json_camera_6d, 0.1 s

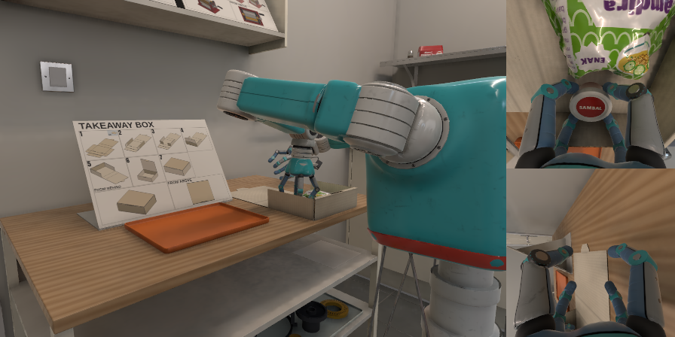R 92 2 1294, -85 52 -9, 52 80 -31, 69, tips 0 -41 123, 41 0 123, 0 41 123, -41 0 123. L 131 94 971, -7 99 9, 100 8 -3, 50, tips 0 32 122, 31 0 123, 0 -31 123, -32 0 123. Base. Camera 275, 0 -99 -16
{"right": {"position": [0.092, 0.002, 1.294], "rotation": [0.089, 0.313, 0.946, 0.515, 0.798, -0.313], "gripper": 0.069, "thumb": [0.000, -0.041, 0.123], "index": [0.041, 0.000, 0.123], "middle": [0.000, 0.041, 0.123], "ring": [-0.041, 0.000, 0.123]}, "left": {"position": [0.131, 0.094, 0.971], "rotation": [0.034, -0.090, 0.995, 0.997, 0.077, -0.027], "gripper": 0.050, "thumb": [0.000, 0.032, 0.122], "index": [0.031, 0.000, 0.123], "middle": [0.000, -0.031, 0.123], "ring": [-0.032, 0.000, 0.123]}, "base": [0.000, 0.000, 0.000]}

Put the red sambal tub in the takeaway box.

{"right": {"position": [0.090, 0.023, 1.296], "rotation": [0.113, 0.356, 0.928, 0.515, 0.778, -0.361], "gripper": 0.070, "thumb": [0.000, -0.041, 0.123], "index": [0.041, 0.000, 0.123], "middle": [0.000, 0.041, 0.123], "ring": [-0.041, 0.000, 0.123]}, "left": {"position": [0.130, 0.087, 0.970], "rotation": [0.034, -0.090, 0.995, 0.997, 0.078, -0.027], "gripper": 0.067, "thumb": [0.000, 0.040, 0.123], "index": [0.041, 0.000, 0.123], "middle": [0.000, -0.041, 0.123], "ring": [-0.041, 0.000, 0.123]}, "base": [0.000, 0.000, 0.000]}
